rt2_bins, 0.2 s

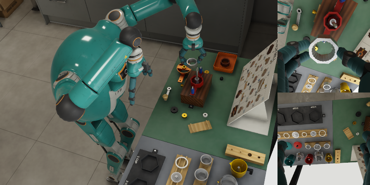R 375 -206 471, 1 1 -100, 0 100 1, 126, tips 0 -75 146, 12 74 147, -12 74 147. L 457 173 272, -2 -1 -100, 93 36 -2, 44, tips 0 30 145, 12 -31 146, -12 -31 146. Base. Camera 789 -893 1352, -35 56 -75, 91 40 -12

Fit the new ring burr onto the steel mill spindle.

0 128 128 128 128 128 128 0 128 128 128 128 128 128 128 128 128 136 150 113 127 128 131 195 128 128 128 128 128 128 128 128 128 128 128 128
